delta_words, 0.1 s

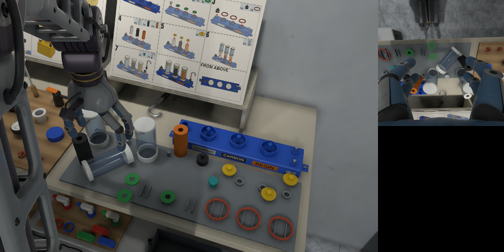R -185 541 499, -1 100 -2, -95 0 32, 99, tips 18 -58 147, 18 57 147, -18 57 147, -18 -57 147. Camera 748, 1 72 70, 100 -2 0

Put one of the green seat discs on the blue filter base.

R right 9 down 50 near 15 tipnear 1 close 14t500505500i500489500m500489500r500511500
